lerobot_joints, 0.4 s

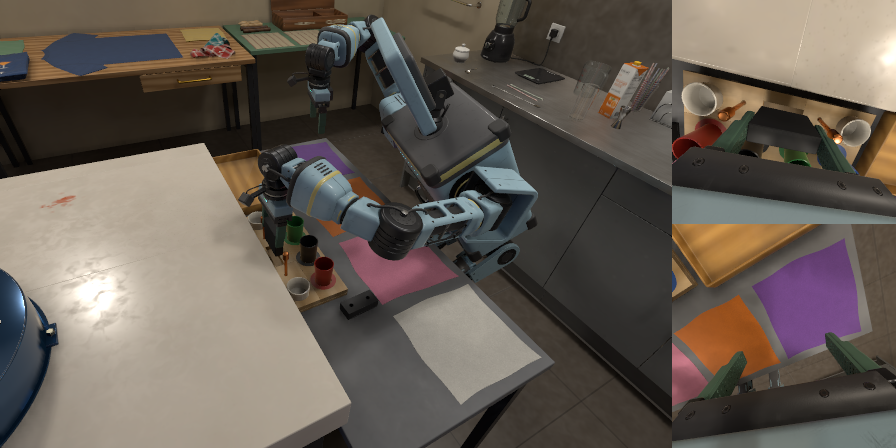R joints 16 134 41 115 133 -85 46, 419 -271 1007, 0 0 -100, 0 -100 0, 110. L joints 136 23 -86 73 91 -98 64, 633 145 911, 10 3 -99, 23 -97 -1, 80. Torso joints 264. Base. Camera 726 918 1604, -25 -72 -65, -96 27 7
{"right_j1.pos": 16.4, "right_j2.pos": 133.9, "right_j3.pos": 41.5, "right_j4.pos": 114.9, "right_j5.pos": 132.9, "right_j6.pos": -84.7, "right_j7.pos": 46.3, "right_grip.pos": 100, "left_j1.pos": 136.0, "left_j2.pos": 23.0, "left_j3.pos": -85.8, "left_j4.pos": 73.1, "left_j5.pos": 91.2, "left_j6.pos": -98.3, "left_j7.pos": 63.5, "left_grip.pos": 72, "t1.pos": 263.5, "forward.pos": 0.0, "left.pos": 0.0, "turn_left.pos": 0.0}

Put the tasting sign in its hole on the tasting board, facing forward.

{"right_j1.pos": 16.5, "right_j2.pos": 133.9, "right_j3.pos": 41.5, "right_j4.pos": 114.9, "right_j5.pos": 133.0, "right_j6.pos": -84.8, "right_j7.pos": 46.3, "right_grip.pos": 100, "left_j1.pos": 134.8, "left_j2.pos": 23.7, "left_j3.pos": -87.8, "left_j4.pos": 74.8, "left_j5.pos": 91.0, "left_j6.pos": -95.5, "left_j7.pos": 64.4, "left_grip.pos": 66, "t1.pos": 263.1, "forward.pos": 0.1, "left.pos": -0.1, "turn_left.pos": 0.0}
